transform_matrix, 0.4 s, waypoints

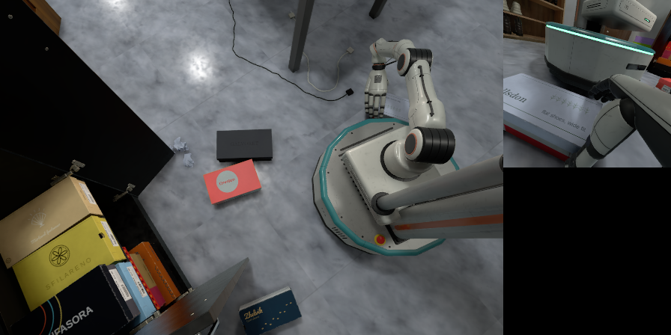R 407 -273 68, -45 -14 -88, -72 65 25, 136, tips 21 -22 171, 30 155 173, 5 156 174, -18 157 169, -39 153 142. Base. Camera 4 635 1468, 25 -7 -97, -39 -92 -3
matrix: -0.538 -0.716 -0.446 0.407 -0.746 0.650 -0.144 -0.273 0.393 0.255 -0.884 0.068; gripper: 0.136; thumb: 0.021 -0.022 0.171; index: 0.030 0.155 0.173; middle: 0.005 0.156 0.174; ring: -0.018 0.157 0.169; little: -0.039 0.153 0.142
base: 0.000 0.000 0.000

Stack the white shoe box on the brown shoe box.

matrix: -0.538 -0.717 -0.444 0.406 -0.746 0.650 -0.144 -0.273 0.392 0.254 -0.884 0.051; thumb: 0.021 -0.023 0.171; little: -0.040 0.154 0.141
